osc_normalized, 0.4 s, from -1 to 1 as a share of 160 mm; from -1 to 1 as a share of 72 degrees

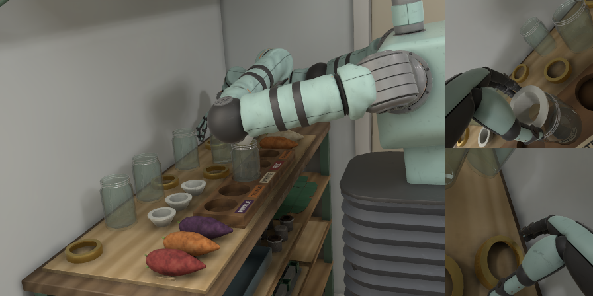R 664 -333 46, 0 0 -100, 77 64 0, 81, tips 12 -11 103, 18 89 104, 3 90 105. L 439 1 163, 0 0 -100, -100 0 0, 60, tips 13 -4 105, 17 -77 106, 4 -76 105. Base. Camera -17 1247 539, 37 -88 -30, -93 -36 -9

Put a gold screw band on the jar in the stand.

[-0.001, 0.001, -0.112, 0.000, 0.000, 0.000, -0.81, 0.000, 0.057, 0.011, 0.000, -0.053, 0.006, 0.000, -0.028, 0.000, -0.001, -0.001, -0.110, 0.000, 0.000, 0.000, -0.12, -0.006, 0.067, 0.009, 0.005, -0.044, 0.000, -0.004, -0.023, 0.005, 0.000, 0.000, 0.000]
